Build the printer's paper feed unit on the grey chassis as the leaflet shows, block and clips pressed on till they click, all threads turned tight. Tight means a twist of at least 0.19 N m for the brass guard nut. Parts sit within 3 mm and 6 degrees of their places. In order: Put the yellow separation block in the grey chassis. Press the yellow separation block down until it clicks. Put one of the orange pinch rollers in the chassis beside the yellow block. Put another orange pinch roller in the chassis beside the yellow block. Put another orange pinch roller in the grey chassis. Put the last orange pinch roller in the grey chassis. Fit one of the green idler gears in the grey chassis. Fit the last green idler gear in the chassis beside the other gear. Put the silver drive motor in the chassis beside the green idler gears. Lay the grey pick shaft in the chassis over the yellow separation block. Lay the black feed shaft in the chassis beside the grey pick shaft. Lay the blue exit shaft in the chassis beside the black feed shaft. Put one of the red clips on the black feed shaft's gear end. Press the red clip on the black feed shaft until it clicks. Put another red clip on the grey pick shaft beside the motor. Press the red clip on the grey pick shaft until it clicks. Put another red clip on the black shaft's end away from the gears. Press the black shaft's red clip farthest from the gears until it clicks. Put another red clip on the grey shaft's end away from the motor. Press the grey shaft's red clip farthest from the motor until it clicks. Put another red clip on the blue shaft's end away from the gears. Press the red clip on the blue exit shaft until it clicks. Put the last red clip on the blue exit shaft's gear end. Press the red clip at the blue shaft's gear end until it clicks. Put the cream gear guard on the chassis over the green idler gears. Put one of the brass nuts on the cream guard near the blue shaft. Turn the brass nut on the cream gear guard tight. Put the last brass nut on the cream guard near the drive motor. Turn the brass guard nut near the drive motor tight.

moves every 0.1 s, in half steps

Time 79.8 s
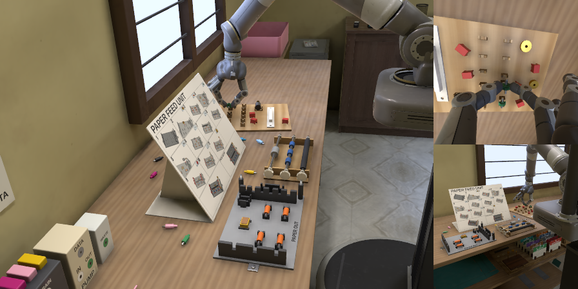C527 R504651633489599500401489503013t500482675i530617663m500518677r470612666e562525571

hold
hold
hold
R516478480
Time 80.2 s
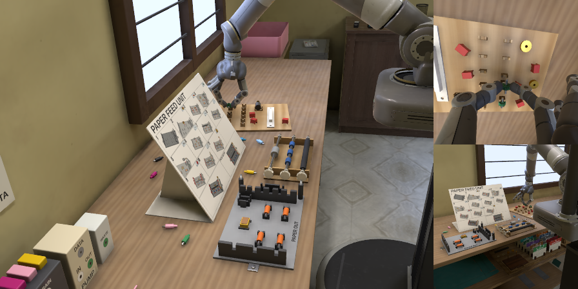C527 R505651633490599500401490503013t500482675i530620660m500518677r470616664e562525571

R534456457500502500500e524446460
R547436439e537428444
R554428424500502498500
R560432417500504498500
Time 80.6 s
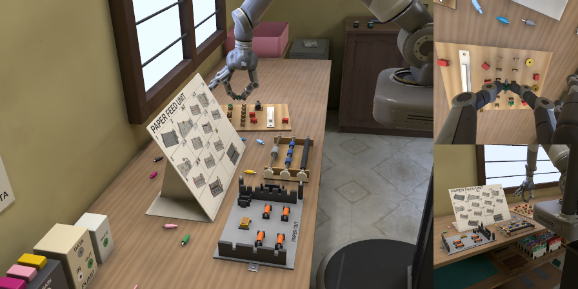C527 R515637618489599501401489505013t500482675i530620660m500518677r470616664e571510559

R559444407498504498500
R555464396498504498500
R550482389499504496500
R550490383499506496500
